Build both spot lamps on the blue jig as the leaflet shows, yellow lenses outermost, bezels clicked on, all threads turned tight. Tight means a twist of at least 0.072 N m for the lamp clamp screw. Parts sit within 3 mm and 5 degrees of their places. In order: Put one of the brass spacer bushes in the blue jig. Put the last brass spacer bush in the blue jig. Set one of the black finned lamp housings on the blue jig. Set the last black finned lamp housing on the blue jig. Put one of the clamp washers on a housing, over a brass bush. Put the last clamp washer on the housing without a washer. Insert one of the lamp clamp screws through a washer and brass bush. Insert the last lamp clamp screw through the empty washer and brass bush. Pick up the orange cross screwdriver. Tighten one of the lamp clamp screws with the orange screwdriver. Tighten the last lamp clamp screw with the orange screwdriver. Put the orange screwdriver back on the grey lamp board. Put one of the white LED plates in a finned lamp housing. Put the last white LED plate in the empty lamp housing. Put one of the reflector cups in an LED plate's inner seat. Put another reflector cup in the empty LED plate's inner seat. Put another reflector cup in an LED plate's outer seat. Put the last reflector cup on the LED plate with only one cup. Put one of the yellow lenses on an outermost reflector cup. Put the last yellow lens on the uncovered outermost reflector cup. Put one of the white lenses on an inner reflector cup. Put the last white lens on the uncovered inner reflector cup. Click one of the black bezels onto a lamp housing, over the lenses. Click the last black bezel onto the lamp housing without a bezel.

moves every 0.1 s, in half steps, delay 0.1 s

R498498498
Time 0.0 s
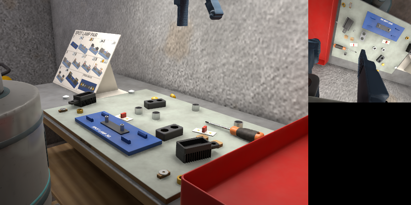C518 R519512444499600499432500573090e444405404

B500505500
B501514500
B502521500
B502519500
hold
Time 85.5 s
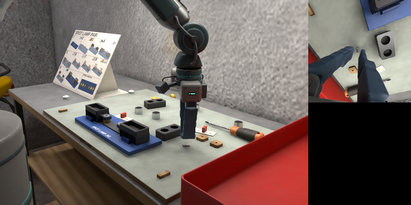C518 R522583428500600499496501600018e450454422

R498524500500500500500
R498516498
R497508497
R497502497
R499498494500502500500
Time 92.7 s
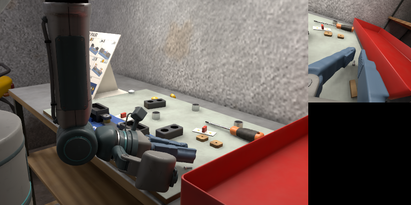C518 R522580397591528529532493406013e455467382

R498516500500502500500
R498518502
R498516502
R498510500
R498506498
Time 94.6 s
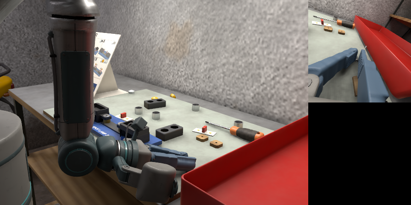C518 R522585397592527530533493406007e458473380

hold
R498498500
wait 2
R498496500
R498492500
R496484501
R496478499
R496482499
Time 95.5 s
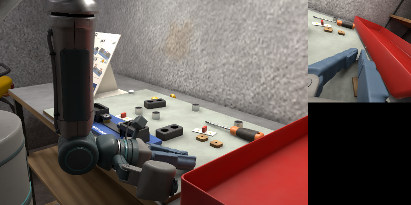C518 R522583397592527529533493406007e457470381

R498486500
hold
hold
hold
R498488498
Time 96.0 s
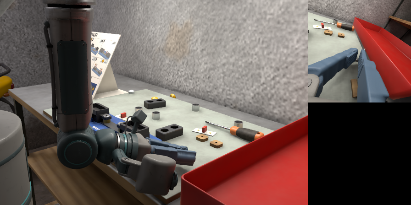C518 R522582397592528529533493406007e456469381

R498474500
R499456504
R502444510497494497500
R505454521485472489500
R509472533473450481500
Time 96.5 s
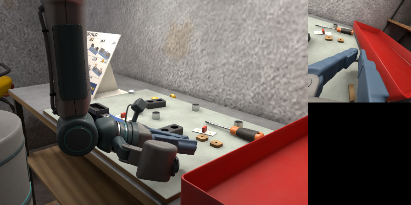C518 R522574398591527531534491406007e451462384

R511484532468440476500
R507490533467438473500
R503492532467440471500
R503494530466440469500
R502494528466442469500
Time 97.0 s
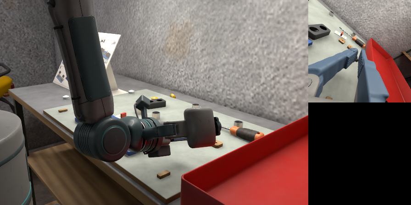C518 R525569407571523567569457442007e451465379

R502496526466442469500
R502496526468442466500
R503498524469444464500
R503500522469444464500
R501500522469444464500
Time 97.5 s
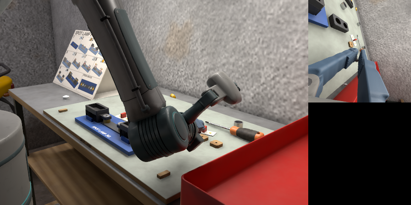C518 R527569414535532588566425501007e456470380

R503500522469446464500
R503500522471446463500
R502502520471444463500
R504502518471444463500
R506502517473444463500
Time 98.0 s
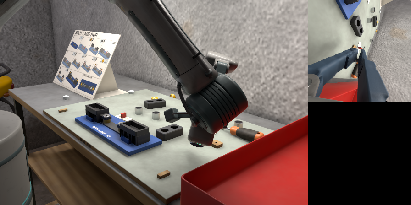C518 R528570420501551586523416549007e461472387

R506502517474444465500
R506504517472442465500
R506504517471442463500
R508504517473442463500
R510504516474442465500
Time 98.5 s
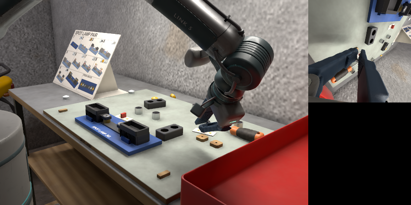C518 R530572424481575564463434566007e464472399

R510506516472442465500
R512506516470442466500
R512506518470444468500
R512510518471446472500
R512512516476456477500
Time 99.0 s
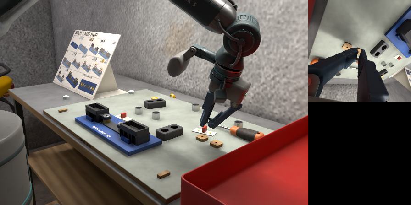C518 R534575429482594530415470543007e462468413

R511512514482470484500
R507512511490484490500
R502510508
hold
R496500501
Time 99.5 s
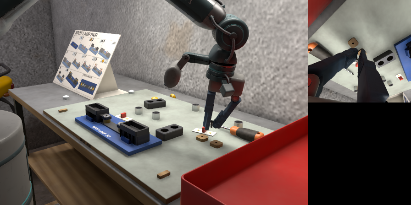C518 R537578432489599513404487523007e461466420

R496498501
hold
hold
hold
R500498492
R503500485
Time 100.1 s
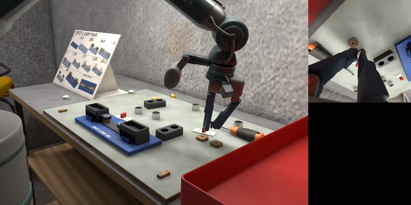C518 R537579432489599513404487523007e461467420

R505508476
R506514474
R507518476
R504520483
R502516489
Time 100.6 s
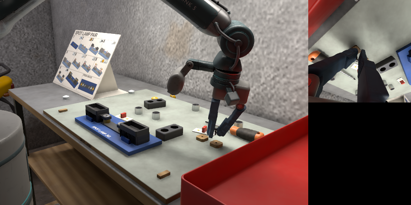C518 R539582426489599513404486523007e464470417

R499506494
R498500498
hold
hold
R496500501
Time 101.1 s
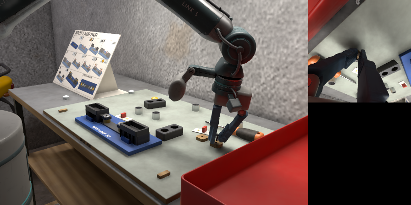C518 R540585425489599513404487523007e465471416

R496502501498498500500
R496502501
R498502500500500500500
hold
R498498498
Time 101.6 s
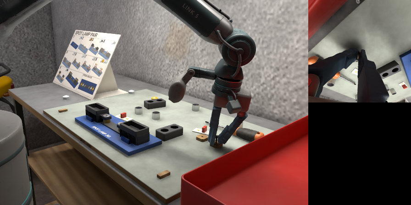C518 R540586425489599512404486523007e465472417

R498498500
R498500500
hold
hold
R496498499
R496500501
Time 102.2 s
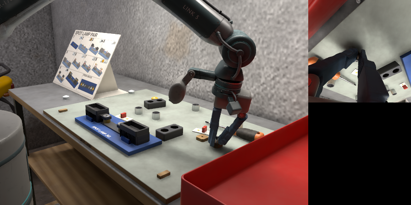C518 R540587425489599513404486523007e465472417

hold
R498496500
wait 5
R498498500500500500507
hold
hold
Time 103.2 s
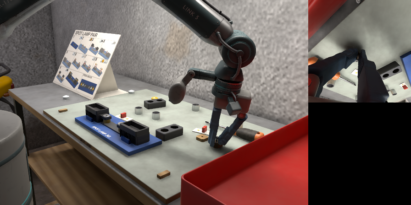C518 R540587425489599513404486523008e465472417

hold
hold
R496494501
R494490501500500500507
R492482500
R492478500
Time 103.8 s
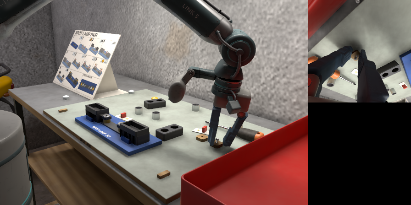C518 R539585425489599513404486523021e465471417

R494484499
hold
R498496500
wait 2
R496492501495498503500
R496486501488494509500
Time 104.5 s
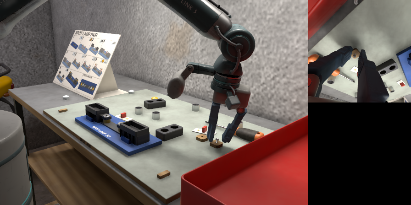C518 R539584425489599513404486523021e464470417

R494486501471490517500
R493488497454486525500
R493488495442486525500
R495490495435488521500
R495490495429490512500
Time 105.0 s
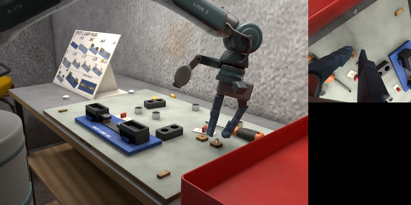C518 R538581425472594480405476520021e469480427

R497490495427490504500
R499490496430492497500
R499492496434494490500
R498496498446494488500
R498498500460494488500
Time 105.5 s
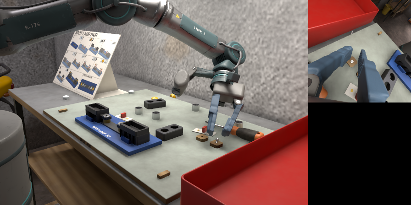C518 R539579423473563427404488525021e473498445

R498500500476496493500
R498502500487498497500
R498502498
R496500499
hold
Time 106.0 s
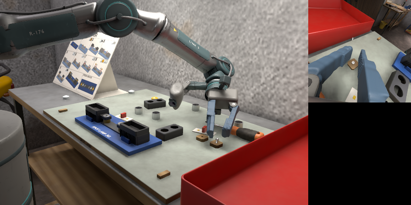C518 R539580424479547414403499523021e473505450

hold
hold
R500500500500500500495
R502504500
R502508500
R500508500
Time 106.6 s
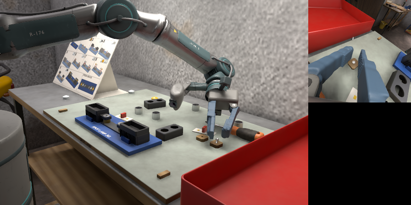C518 R539581424479547414403499523016e473507450

R500508498
R498506498
R498504498
hold
hold
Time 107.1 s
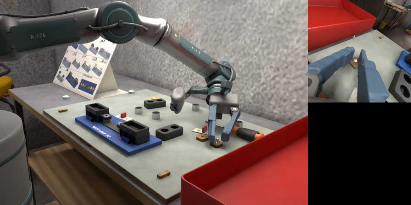C518 R540583423479547414403499523016e474509450

R498496500500500500490
hold
hold
hold
hold
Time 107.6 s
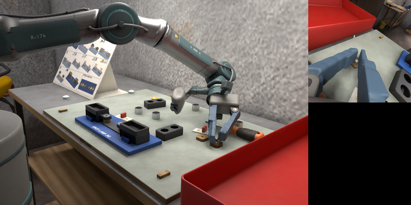C518 R540583424479547414403499523007e474509450

R496498499500500498497
hold
R498498498500500500500
hold
hold
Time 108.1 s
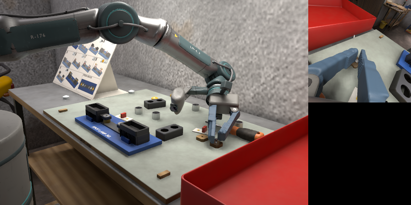C518 R540583424479547414403499523006e474509450

R498496498508500498500
R497496497516500498500
R495496495522500499500
R495498497524500499500
R494502499524500499506
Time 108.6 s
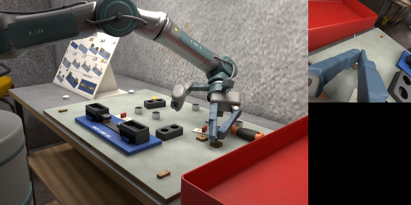C518 R540583422479555419403497523000e473502448

R496500499520500500500
R498498498512500499500
hold
hold
hold
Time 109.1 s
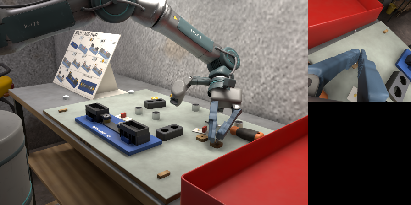C518 R540583422480567428403495523002e472495444

R496496501500500500514
hold
R498498498
R498496498
hold
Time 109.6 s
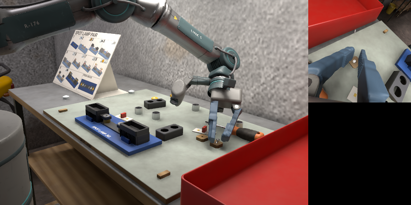C518 R540583422479567428403494523016e472495444

R494492501
R494490501496500499505
R494488501484500500500
R495486503472500502500
R493482506467500501500
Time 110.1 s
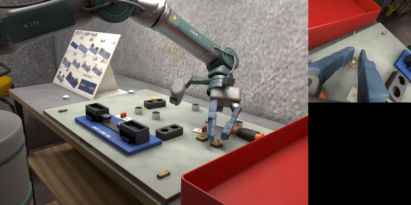C518 R539582423479561423403496523021e472499447

R493482504471500500500
R494488501482500500500
hold
hold
hold
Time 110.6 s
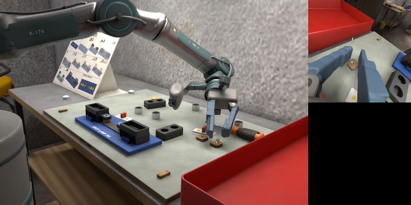C518 R539579424479547414403500523021e473504450

R496496501
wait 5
R497498497
hold
hold
hold
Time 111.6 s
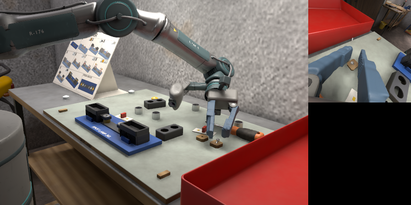C518 R539579423479547414403499523021e473504450

R502500500502500500495
R506504499
R506508499
R502510500
R500508498
R498506498
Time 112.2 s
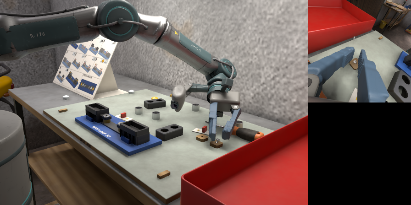C518 R540582423479547414403499524016e473508450

R496502501500500500500
R494502501
R494500501
hold
hold
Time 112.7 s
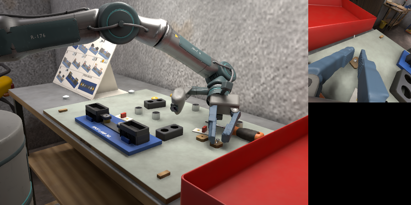C518 R540583423479547414403499524016e474509450

R496496499500500500490
hold
hold
hold
hold
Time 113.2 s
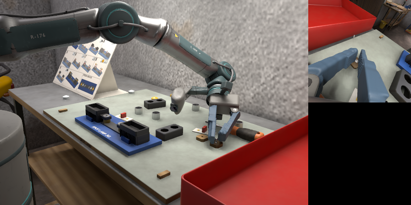C518 R540583423479547414403499524007e474509450

R498496500500500500497
hold
hold
R495498497508500498500
R495496497516500498500
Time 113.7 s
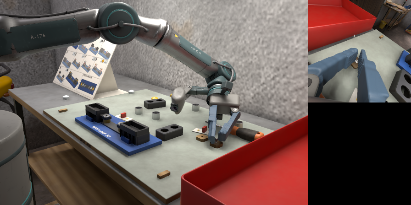C518 R540583423479547414403499524007e474509450

R495496495522500499500
R497498497526500498500
R497498497524500499500
R497498497520500500500
R496498499512500499500
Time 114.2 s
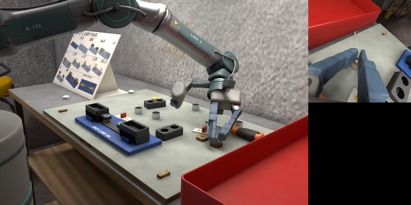C518 R540583422479563425403495523007e472498445

hold
hold
hold
R498496498500500500509
hold
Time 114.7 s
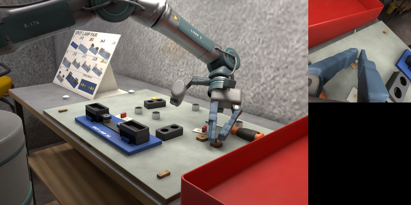C518 R539584422479567429403494523007e472495444

hold
hold
R496496501
R494494501
R492490502492500500505
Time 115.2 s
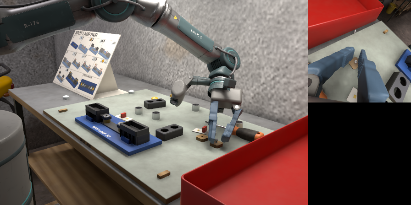C518 R539583422479567429403494523016e472495444

R495486503480500500500
R495484505469500501500
R495480505466500502500
R495482503473500500500
R494490501487500499500
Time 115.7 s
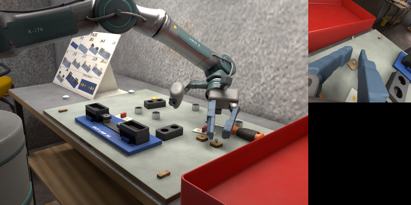C518 R539580423479550416403498523021e473502449

hold
hold
hold
hold
hold
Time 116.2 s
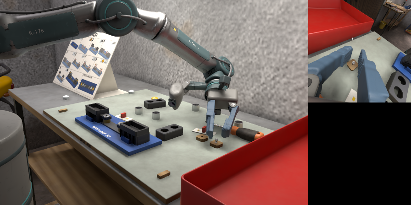C518 R538579423479547414403499523021e473504450

hold
R500502500498500500495
R502506500
R500510498500500502500
R500508498
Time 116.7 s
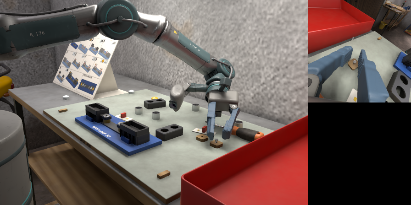C518 R539581423479546414403499524016e473506450

R500508498
R498506500
R498502500
R500500500
hold
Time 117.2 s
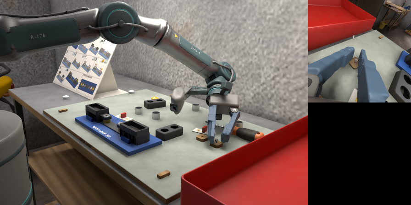C518 R540583423478547414403498524016e474509450

R498498498
R496498499500500498490
hold
hold
hold
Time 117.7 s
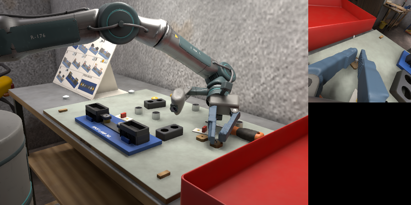C518 R540583423479546414403499524008e474509450

hold
R496498499500500500497
hold
hold
R498496500
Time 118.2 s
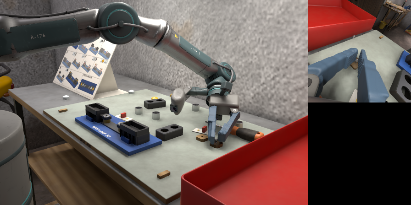C518 R540583423479546414403499524007e474509450

R498494500
R496492499
R496490499
R498486498
R498484500
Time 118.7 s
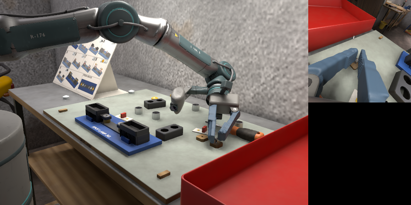C518 R540582423479546414403499524007e473508450

R492486502
R488488503
R488490501
R488494501
hold
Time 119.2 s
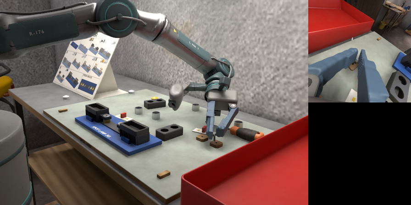C518 R538580423479546414403499523007e473504450

hold
hold
R496486501
R490476500
R476464503500498500500
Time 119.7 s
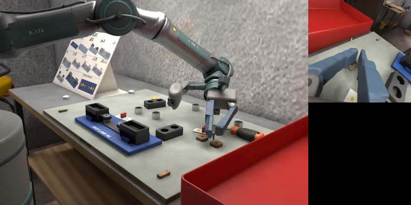C518 R538578423479546414403499524007e472503450

R461456507500494500500
R438454514500490500500
R416458519500486500500
R404464522500484502500
R400472522500484502500
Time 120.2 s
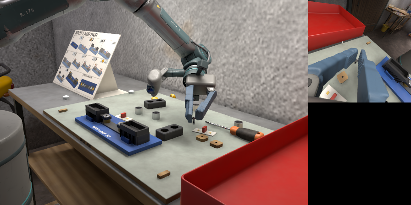C518 R520567427489546412401499512007e460477453

R400480520500484502500
R398486521503484503500
R399490523503486503500
R399496523501486504500
R400504522501488504500
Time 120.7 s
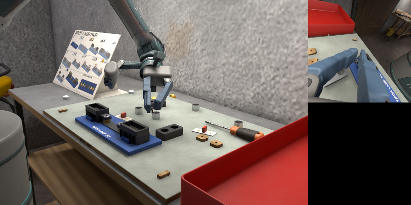C518 R495564432501547412400497497007e445461457

R406512521503490503500
R430522516
R455528510500498502500
R479524505
R492516502
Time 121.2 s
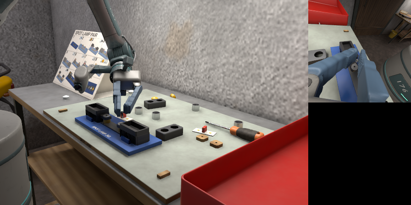C518 R477570437507547412401495490007e436457463

hold
hold
hold
R498498498
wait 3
R498500500
R498504502
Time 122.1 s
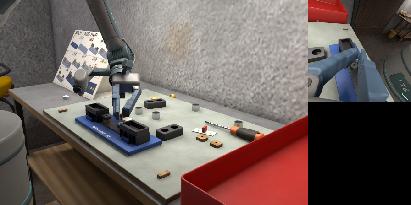C518 R477571437506547412401495490007e436457463

R498506502502500500500
R498504500
R498502498
hold
R500500498
